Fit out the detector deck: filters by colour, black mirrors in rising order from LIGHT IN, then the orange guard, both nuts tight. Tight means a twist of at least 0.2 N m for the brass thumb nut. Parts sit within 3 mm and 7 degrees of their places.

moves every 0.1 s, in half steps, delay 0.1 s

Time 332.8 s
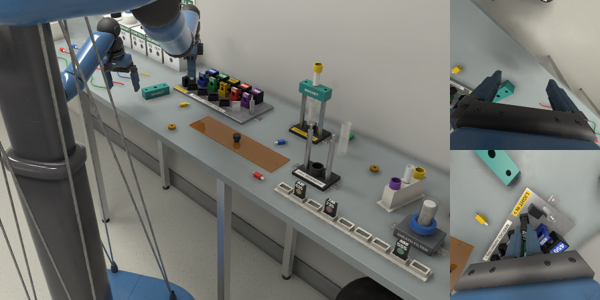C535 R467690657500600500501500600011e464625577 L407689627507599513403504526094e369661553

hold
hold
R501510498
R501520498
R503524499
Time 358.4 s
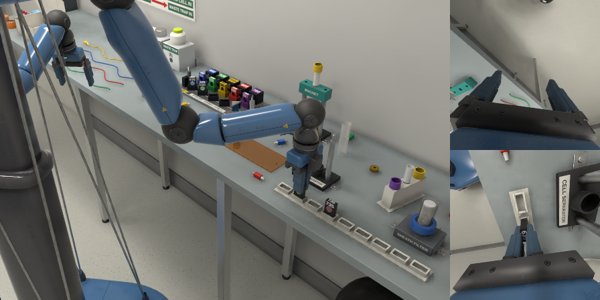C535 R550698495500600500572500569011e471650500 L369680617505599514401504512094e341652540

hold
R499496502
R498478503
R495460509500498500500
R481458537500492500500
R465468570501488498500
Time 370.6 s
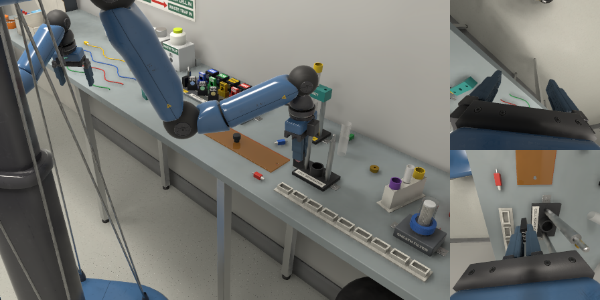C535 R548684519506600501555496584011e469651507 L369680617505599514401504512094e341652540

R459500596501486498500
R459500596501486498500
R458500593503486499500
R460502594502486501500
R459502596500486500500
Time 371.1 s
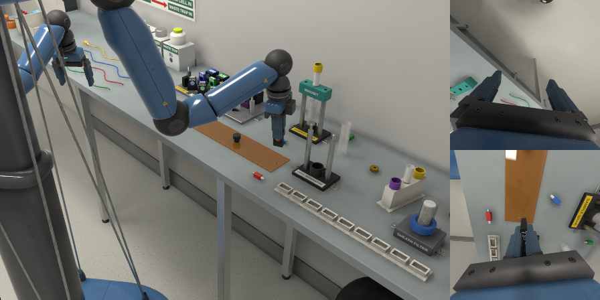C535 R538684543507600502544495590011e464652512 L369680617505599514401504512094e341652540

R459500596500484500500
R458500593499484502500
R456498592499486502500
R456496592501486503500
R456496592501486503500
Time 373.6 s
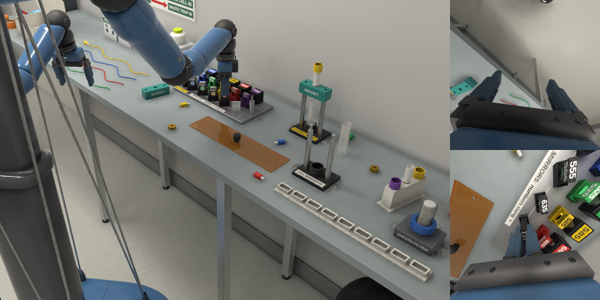C535 R498694625500600500502500600011e463636553 L369680617505599514401504512094e341652540

R499522497
R499508497
R499500497
R500498500
hold
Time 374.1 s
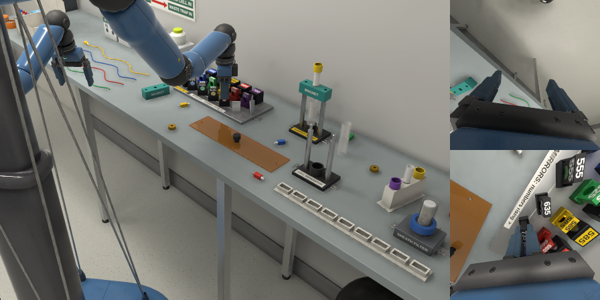C535 R498696625500600500502500600011e463636553 L369680617505599514401504512094e341652540

hold
hold
hold
hold
hold
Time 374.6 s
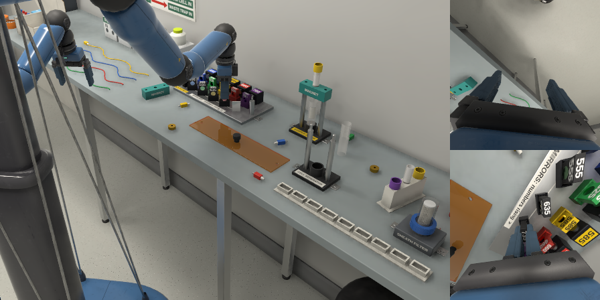C535 R498696625500600500502500600011e463636553 L369680617505599514401504512094e341652540

R500500500500500500513
hold
hold
hold
hold
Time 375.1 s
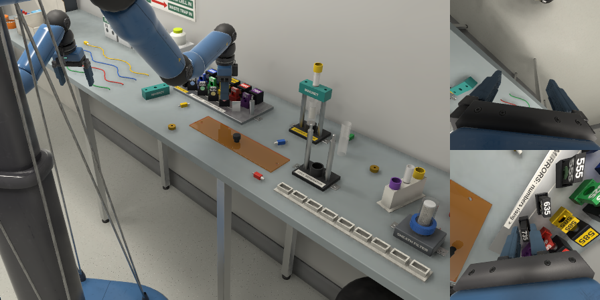C535 R498696625500600500502500600024e463636553 L369680617505599514401504512094e341652540

hold
R500488500
R500468500
R503458483500494500526
R507458456500482500500
R510472430497474501500
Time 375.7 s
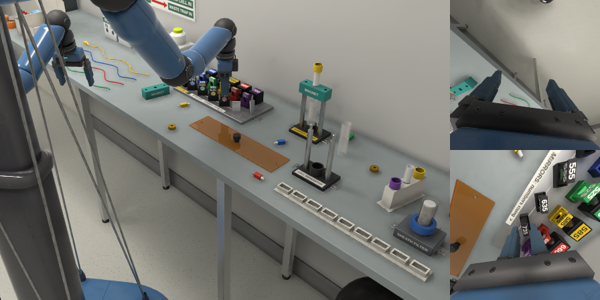C535 R499690624500600500500500600024e463637552 L369680618505599514401504512094e341652540

R513492417497468501500
R516506412500466500500
R516510412500466500500
R513510413498466499500
R513510413497466501500
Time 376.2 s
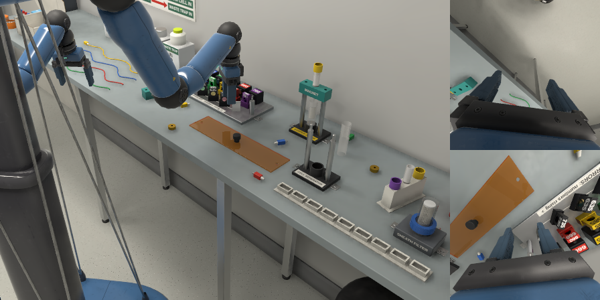C535 R503688599501600500467500594050e459648532 L369680617505599514401504512094e341652540

R514510411499466502500
R516510412500466500500
R515512414498466499500
R514516416498466499500
R511524433498472499500
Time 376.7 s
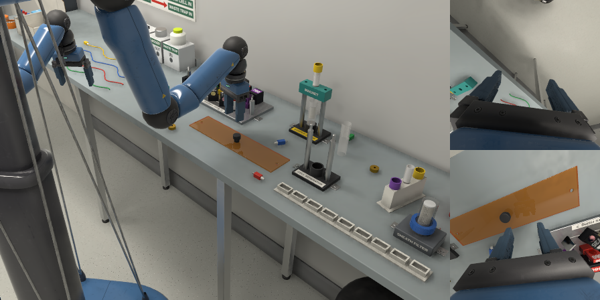C535 R507691575500600500438500579050e454653517 L369680617505599514401504512094e341652540

R506530462500484500500
R503526483500494500500
R501514494
hold
hold
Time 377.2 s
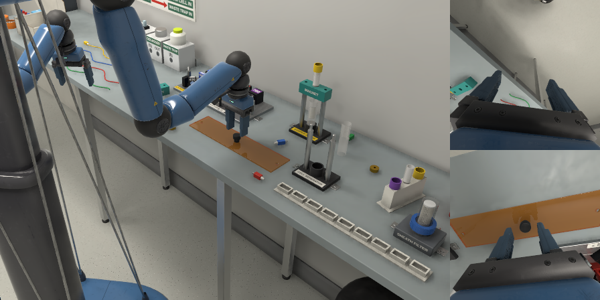C535 R509697567500600500430500571050e451654513 L369680617505599514401504512094e341652540

hold
hold
hold
R500514500
R502530501
R500536500499498502500
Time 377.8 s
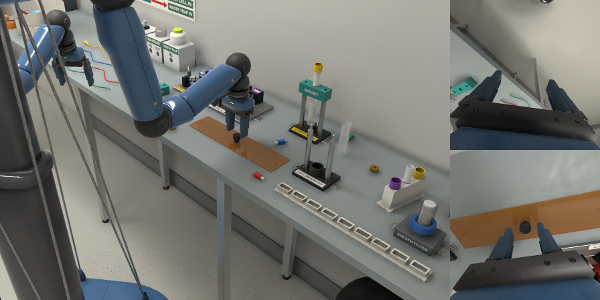C535 R509700567500600500430500572050e451654513 L369680617505599514401504512094e341652540

R500532500
R502518501
hold
hold
R498498499501500498460
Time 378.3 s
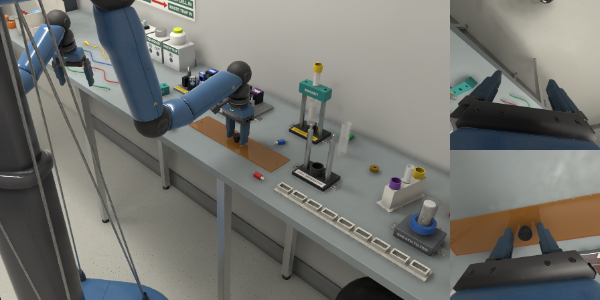C535 R509705567500600500430500571050e451654513 L369680617505599514401504512094e341652540

R498500499500500500460
R500500500500500500460
R502500501500500500460
R500500500500500500468
hold
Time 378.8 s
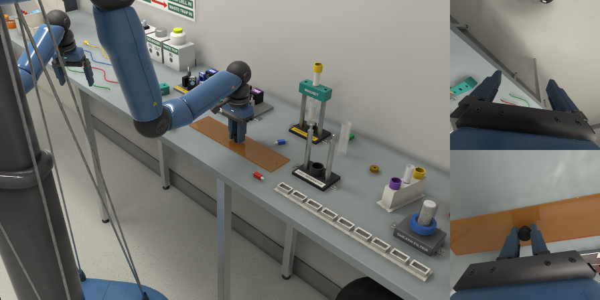C535 R509705567500600500430500571025e451654513 L369680617505599514401504512094e341652540

R499496502
R498478503
R498456511
R489444540
R481444570
R478452591
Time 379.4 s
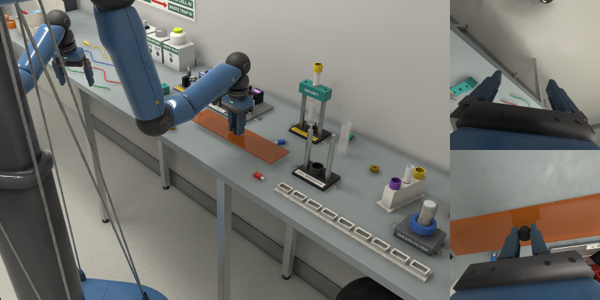C535 R507696574500600500430500571025e454653518 L369680617505599514401504512094e341652540

R477462600
R476468602
R475470599
R477470600501502498500
R478472603
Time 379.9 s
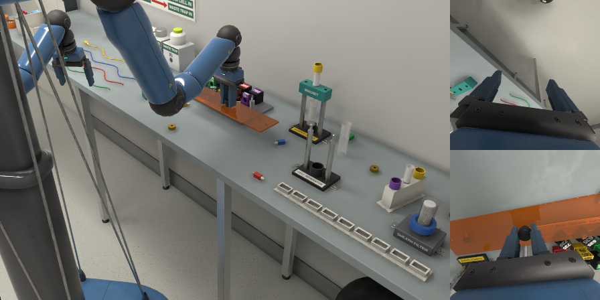C535 R501687598500600499430501571025e459648533 L369680618505599514401504512094e341652540

R478478603
R480484604
R481490605
R482496600
R486500577502500501500
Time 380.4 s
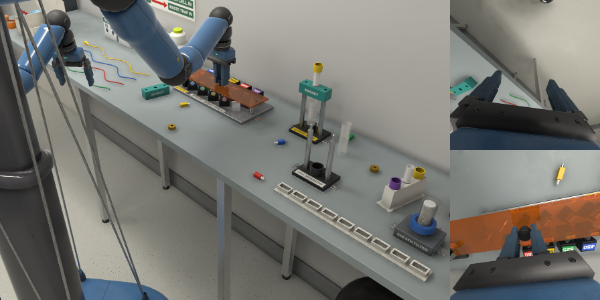C535 R495682627501600499430501572025e462634555 L369680618505599514401504512094e341652540

R491500552
R495498525
hold
R501498498
hold
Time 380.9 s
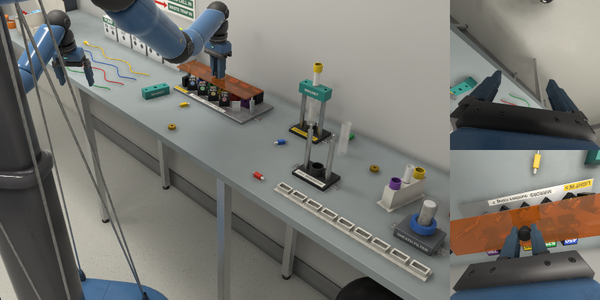C535 R492682640500600500430501572025e463625566 L369680618505599514401504512094e341652540

hold
hold
hold
R501500498
R503504499
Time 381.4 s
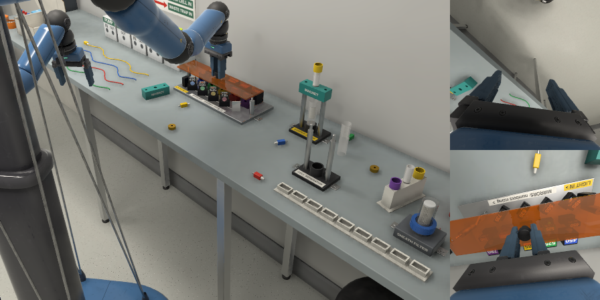C535 R492683640500600500430501572025e463625566 L369680618505599514401504512094e341652540

R503508502
R502508501
R500510500
R500510500
R498508499
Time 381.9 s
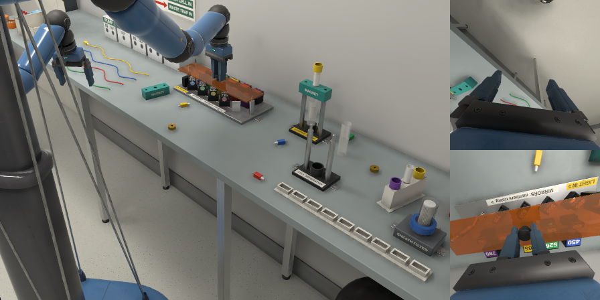C535 R493686640500600500430501572025e464624566 L369680618505599514401504512094e341652540

R498508499
R500508500
R500508500
R501508498
hold
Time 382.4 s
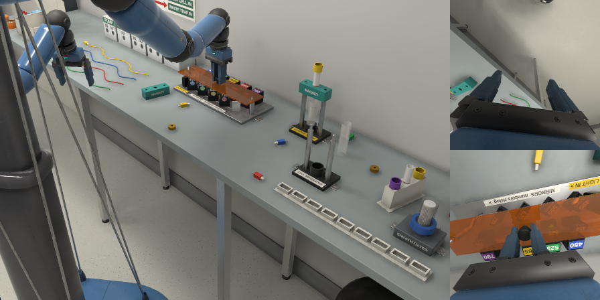C535 R493689640500600500430501572025e464624566 L369680618505599514401504512094e341652540

hold
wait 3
R498502499500500500517
hold
hold
hold
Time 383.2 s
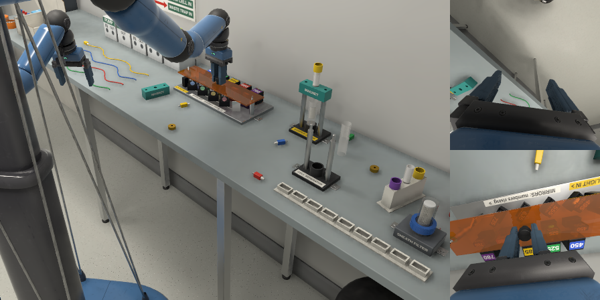C535 R493689640500600499430501572041e464624566 L369680617505599514401504512094e341652540

hold
hold
R500494500
R500476500
R500456496500498500497
R502446476504488498500
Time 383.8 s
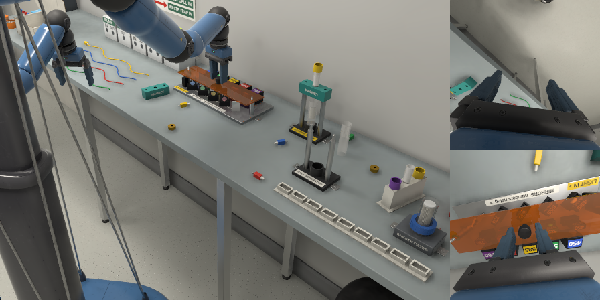C535 R493684640500600500430500571042e464625566 L369680618505599514401504512094e341652540

R504446456506478497500
R504460440507472495500
R505478431509468492500
R504486429509466492500
R505486431508466491500
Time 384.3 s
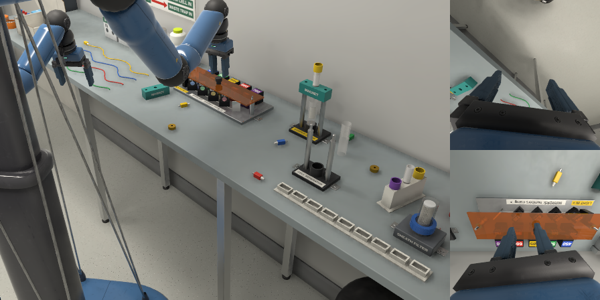C535 R494674624505599509414500550039e460639549 L369680617505599514401504512094e341652540

R506488434506466490500
R506488434507468488500
R504486433507468488500
R505488436507470488500
R505490447506474490500
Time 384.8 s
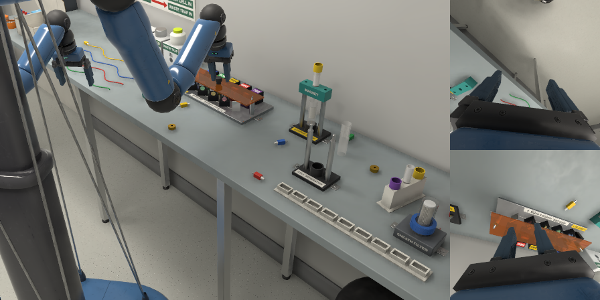C535 R495670606512597520403507522039e455649532 L369680618505599514401504512094e341652540

R504492461505480491500
R502496480
hold
hold
hold
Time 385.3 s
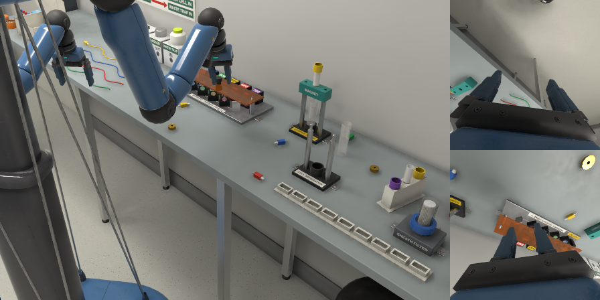C535 R496669601514596523401511513039e453651526 L369680617505599514401504512094e341652540

hold
B501498496
B503492486
B505484471
B508477458
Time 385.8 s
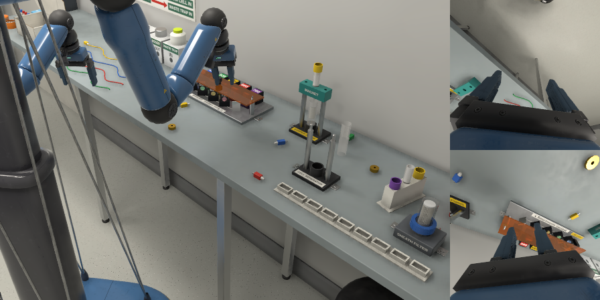C535 R503669596515596522402512518039e458651524 L377680619507599514402504517094e347652542

B510470447
B511465438
B512462432
B512460429
B512460429
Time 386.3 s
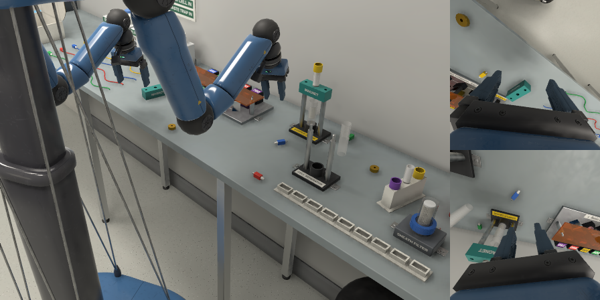C535 R543670571519596518408511538039e479651512 L425680619509599512407504537094e373652550

B511463432
B510467438
B509471447
B507477459
B505485472
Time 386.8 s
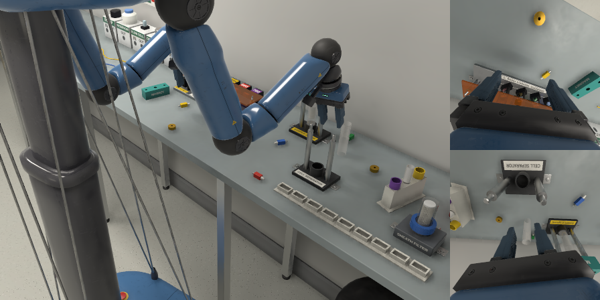C535 R578670533523596514420510559039e503651490 L474680608511599510419503558094e409652553

B503493486
hold
hold
hold
hold
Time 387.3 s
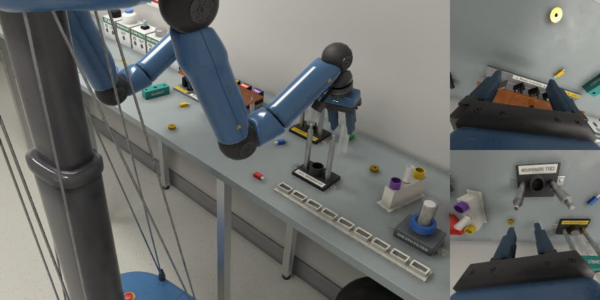C535 R581669527524596513422511561039e507651484 L480680606512599509421504561094e416652553

hold
hold
hold
R497498501
hold
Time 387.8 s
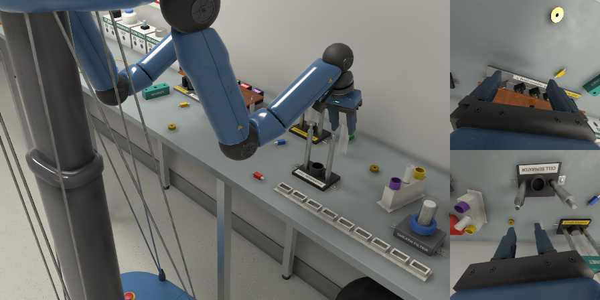C535 R582670526523596513422511562039e507651484 L481680605512599509421503561094e417652553

L497500501500500500460
R510508499499500502500 L492504493499496502460
R525522501496500507500 L480510486496488502460
R546538504494500510500 L466518478495480501500
R563552506492498514500 L454526471494474503460
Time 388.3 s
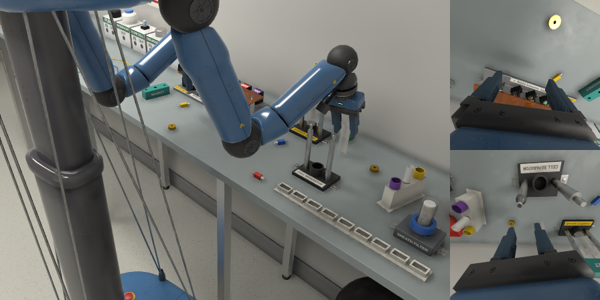C535 R585673527520597511422509561039e509650485 L478681603510599508417504556083e415652552

R572562507490498517500 L446530465493470505464
R577564507490500517500 L444530465493470505500
R570562506491500516500 L447528467493472505500
R563560504493498512500 L453526469493474505500
R551556504494498510500 L452528470494474506500
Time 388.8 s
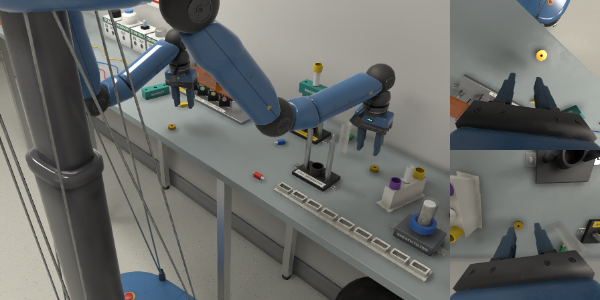C535 R606692529503600501420501560039e532637494 L462690593504600503404503529040e402655541

R529550503 L452536470494472506500
R511538502499500502500 L458540473495476504500
R503520499 L471538483498486503500
L486532492499494502500
L497516498
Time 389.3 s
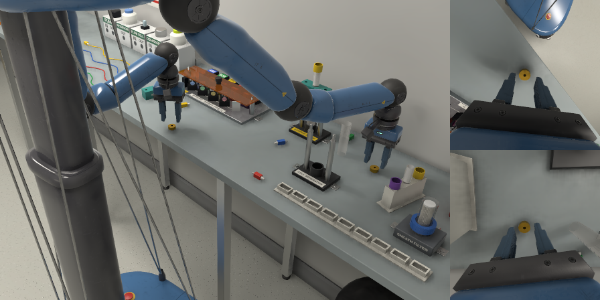C535 R610700529500600500420500559039e539631496 L453700588500600500401500511040e395656535

hold
hold
hold
L500500500
hold
hold
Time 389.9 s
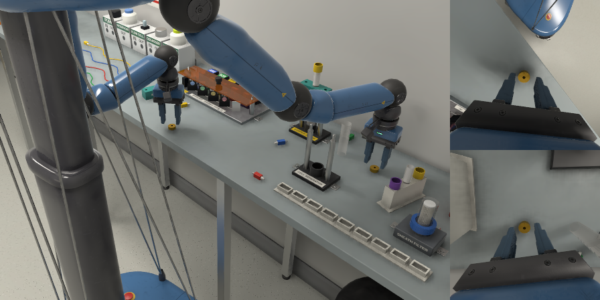C535 R610701529500600500420500559039e538631496 L453701588500600500401500511040e395656535

R500512500
R502524501
R504526500
R503522499501500498461
R500512500
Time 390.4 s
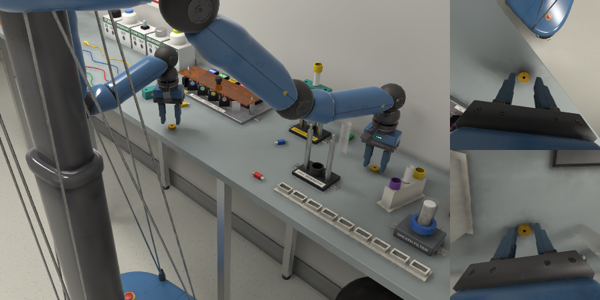C535 R611705529500600500420500559039e540630497 L453701588500600500401500511040e395656535

hold
hold
hold
hold
L500502500
L501510498
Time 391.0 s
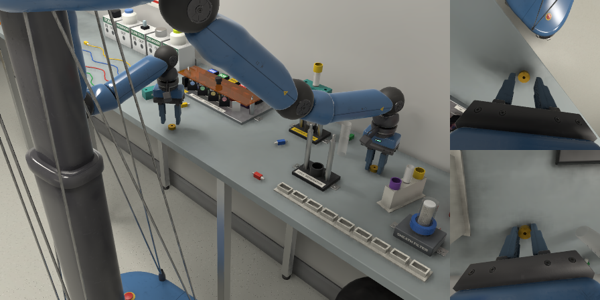C535 R611706529500600500420500559026e540630497 L453701588500600500401500512040e395656535

L501520498
L501524498
R500500500 L501522498500500500460
L500514500
hold
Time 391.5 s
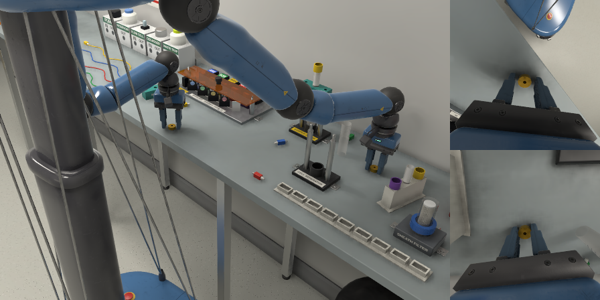C535 R611707529500600500420500559026e540630497 L453706587500600500401500511040e394656534

hold
hold
hold
R500496500 L500496500
R498478499 L500476500500498500500
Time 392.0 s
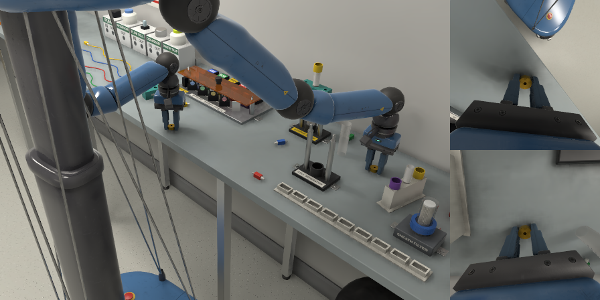C535 R611707529500600500420500559026e540630497 L453706587500600500401500511025e394656534

R492458502500494500500 L502456508500492500500
R466448511500474500500 L503450534500470500500
R436448519500454500500 L506452566500448500500
R415460527500442500500 L508462583500434500500
R404470535500432500500 L508474590500426500500
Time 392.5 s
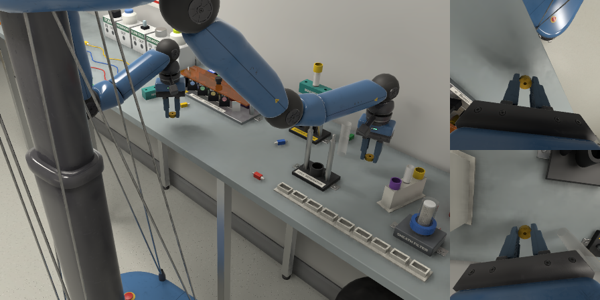C535 R601695532501600501408501538026e528639495 L455695597500600500401500483024e402655543

R404478539498428499500 L512480592500424500500
R406482543498428499500 L512480592500424500500
R409484549500428500500 L510478591503424499500
R412484558500426500500 L511476589503424499500
R417484565498426499500 L511476589500424500500
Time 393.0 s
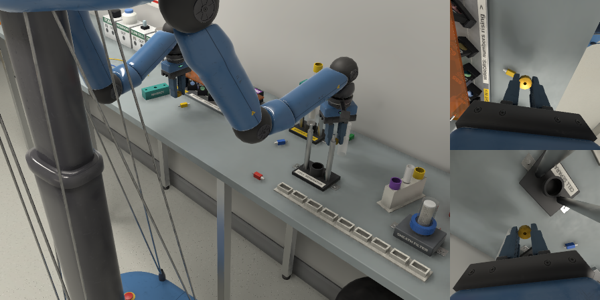C535 R576689544502600501404503471026e512647495 L457689623500600500439500421024e414650562

R422486568498428499500 L508476590500426500500
R425488570498428499500 L510476591500424500500
R424486572499428497500 L510476591500424500500
R426486573499428497500 L511476589502424501500
R429486572498428499500 L510476587502424501500
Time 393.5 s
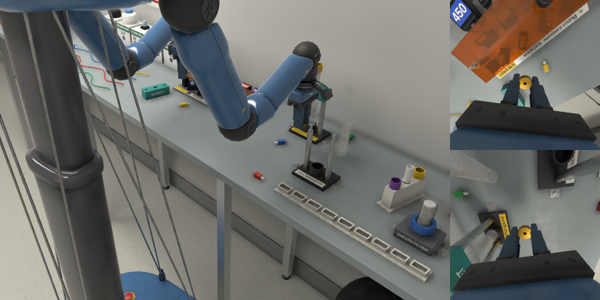C535 R556685561504600501440503420026e505647500 L460684646500600499500499400024e421641578

R430486573498428499500 L510476587503426499500
R433486577498428499500 L509476584501432498500
R439486578497428501500 L507482564500446500500
R445486579496428502500 L503488543502462501500
R452486579496428502500 L502494520503482499500
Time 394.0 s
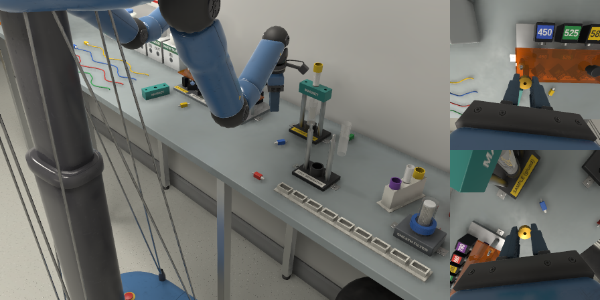C535 R535682584504600501513500401026e501642515 L462678669500600499563499423024e427623599

R456484581499426502500
R460484578499428502500 L501498498500500500500
R464486574498434503500
R473490558501448503500
R483492538501466503500
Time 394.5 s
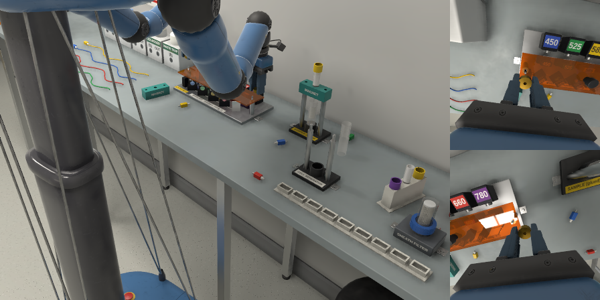C535 R525678604501600499568499427026e500632529 L463677671500600500567500426024e427622599

R492496518500484500500
hold
R499498497502500501500
hold
R501498498500500500500
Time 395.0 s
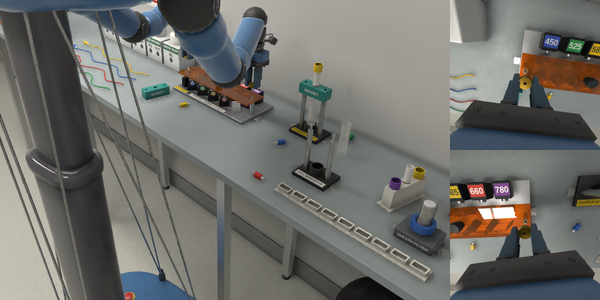C535 R522677609500600500579500438026e500628533 L463677671500600500567500426024e427622599

hold
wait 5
L501498498
hold
hold
L498498499
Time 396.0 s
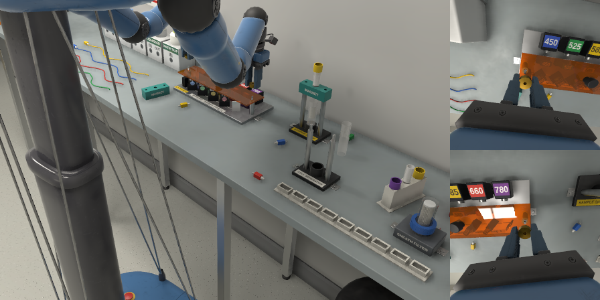C535 R522677609500600500579500438026e500628533 L463677671500600500567500426024e427622599

hold
L500500500
L500506500
L500510500
L499510497
L499510497
L500510500
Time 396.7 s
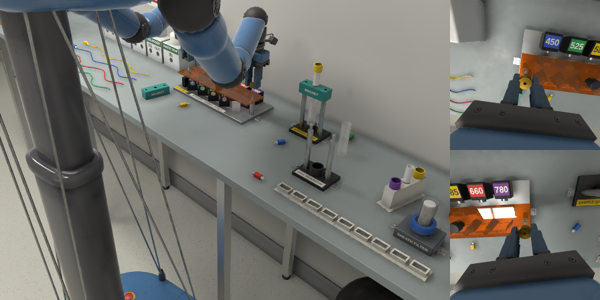C535 R522677609500600500579500438026e500628533 L463680671500600500567500426024e427623599

L500510500
L500508500
L501510498
L501510498
L498510499
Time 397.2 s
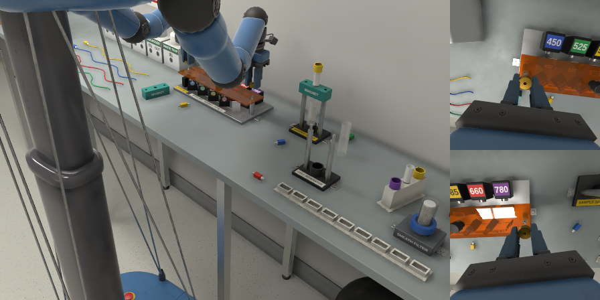C535 R522677609500600500579500438026e500628533 L463683671500600500567500426024e427622599

L498510499
L500510500
L500508500
L500508500
L500510500
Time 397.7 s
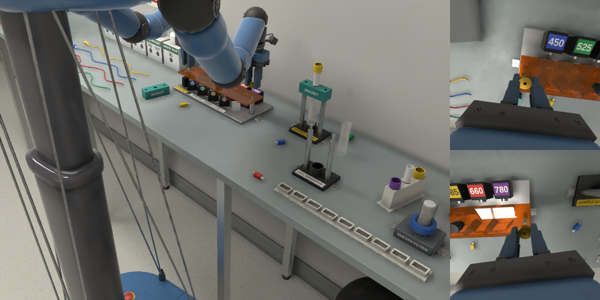C535 R522677609500600500579500438026e500628533 L463685671500600500567500426024e427622599

L501510498
L499510497
L498510499
L500508500
L500508500
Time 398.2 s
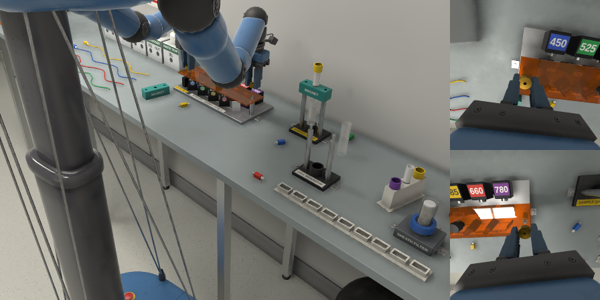C535 R522677609500600500579500438026e500628533 L463688671500600500567500426024e427622599

hold
hold
hold
R502504501
R502510501
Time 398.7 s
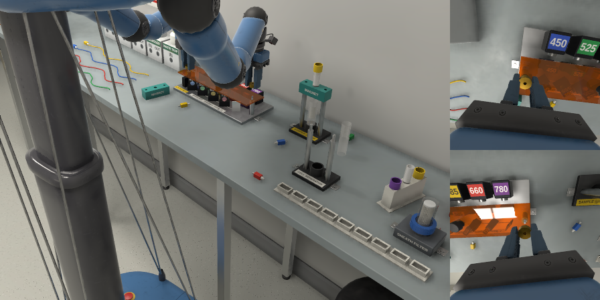C535 R522677609500600500579500438026e500628533 L463688671500600500567500426024e428622600

R500512500
R499512502
R499512502
R501512503
R501510503
